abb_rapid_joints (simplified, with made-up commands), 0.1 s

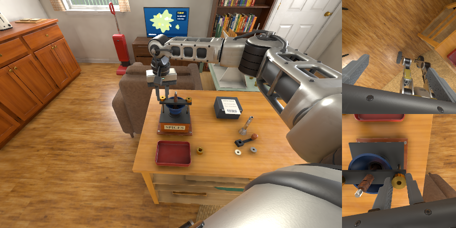R joints 88 35 -93 76 -91 86 -123, 537 -207 187, 0 0 -100, 29 96 0, 26. L joints -26 136 38 95 131 -90 30, 417 288 426, 0 0 -100, 0 -100 0, 110. Torso joints 454. Base. Head -27 46. Camera 112 -36 549, 62 -31 -72, -45 -89 0
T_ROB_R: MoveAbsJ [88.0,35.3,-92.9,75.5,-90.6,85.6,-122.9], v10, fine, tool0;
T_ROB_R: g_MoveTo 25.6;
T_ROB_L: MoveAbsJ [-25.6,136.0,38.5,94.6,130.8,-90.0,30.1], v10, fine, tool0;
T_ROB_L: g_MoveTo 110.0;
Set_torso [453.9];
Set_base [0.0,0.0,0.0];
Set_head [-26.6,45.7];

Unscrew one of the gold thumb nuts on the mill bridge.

T_ROB_R: MoveAbsJ [87.8,35.3,-92.5,75.5,-90.8,85.7,-150.8], v20, fine, tool0;
T_ROB_R: g_MoveTo 35.6;
Set_base [-0.2,0.0,0.0];
